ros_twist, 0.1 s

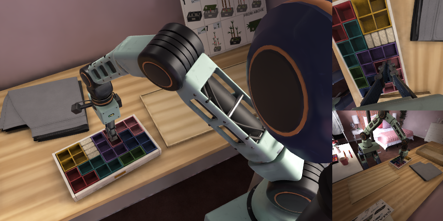R 518 265 43, 0 0 -100, 99 10 0, 2. Camera -118 366 876, 59 -29 -76, -45 -89 -2

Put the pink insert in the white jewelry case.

twist: {linear: {x: -0.001, y: 0.000, z: -0.004}, angular: {x: 0.02, y: 0.00, z: 0.01}}
gripper: {position: 0.020}
